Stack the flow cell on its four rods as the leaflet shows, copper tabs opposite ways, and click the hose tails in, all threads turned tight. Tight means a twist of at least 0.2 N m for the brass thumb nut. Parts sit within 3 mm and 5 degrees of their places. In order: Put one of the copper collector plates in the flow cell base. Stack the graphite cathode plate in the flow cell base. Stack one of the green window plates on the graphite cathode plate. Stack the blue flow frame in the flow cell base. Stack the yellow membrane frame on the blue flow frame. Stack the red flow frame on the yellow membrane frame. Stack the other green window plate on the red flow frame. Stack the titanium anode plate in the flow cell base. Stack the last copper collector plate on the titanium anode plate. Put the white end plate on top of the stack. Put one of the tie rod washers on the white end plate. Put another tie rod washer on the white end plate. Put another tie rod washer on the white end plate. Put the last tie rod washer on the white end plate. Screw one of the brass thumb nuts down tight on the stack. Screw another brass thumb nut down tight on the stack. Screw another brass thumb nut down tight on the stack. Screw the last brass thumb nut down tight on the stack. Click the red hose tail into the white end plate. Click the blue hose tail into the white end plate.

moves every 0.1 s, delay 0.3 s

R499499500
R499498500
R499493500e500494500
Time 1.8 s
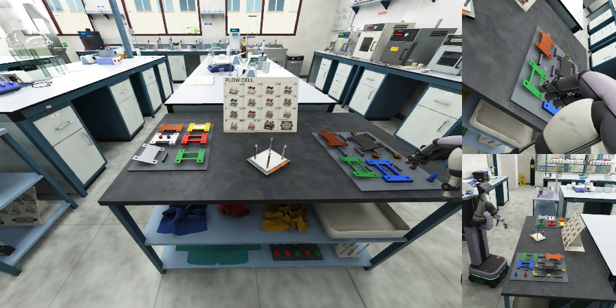C538 R600558303500600500525500597081t513490603i518589604m503590605r489590602e532515244 E515537

R499486500e500486500
R499478500e500478500
R499472500e500474500
R499467500e500473499
R499468500e500473499
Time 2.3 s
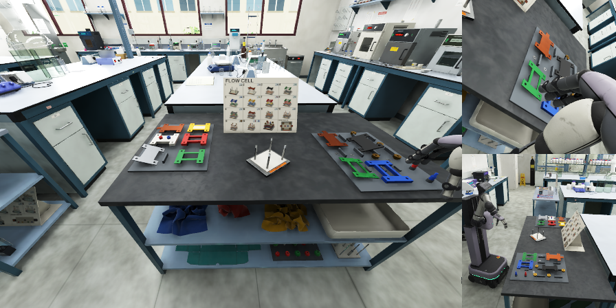C538 R600558303500600500525500597081t513490603i518589604m503590605r489590602e532515244 E515537

R499470500e500473500
R499472500e500473500
R499473500e500473500
R499473500e500473500
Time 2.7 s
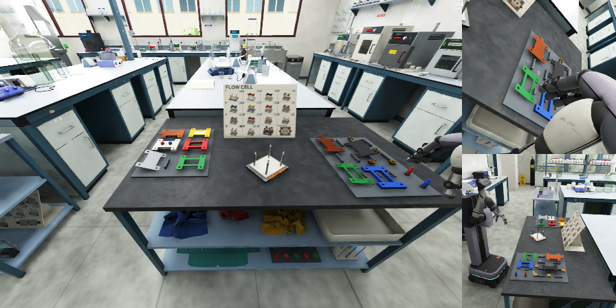C538 R600557303500600500525500597081t513490603i518589604m503590605r489590602e532515244 E515537

R499473500e500473500
R499473500e500473500
R499472500e500473500
R499472500e500473500
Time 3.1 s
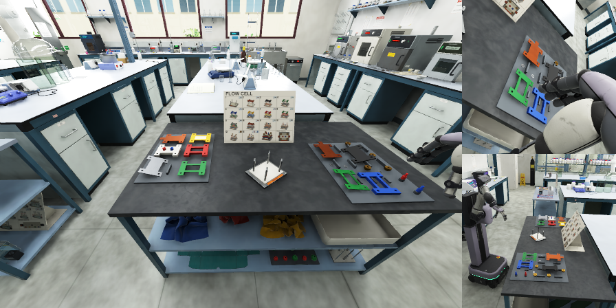C538 R600557303500600500525500597081t513490603i518589604m503590605r489590602e532515244 E515537

R499472500e500473500
R499473500e500473500
R499475500e499473500
R499479500e499473500
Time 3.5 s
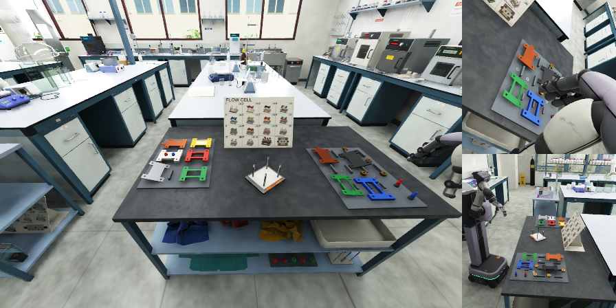C538 R600557303500600500525500597081t513490603i518589604m503590605r489590602e532515244 E515537

R498485500e499480500
hold
R499497500
hold
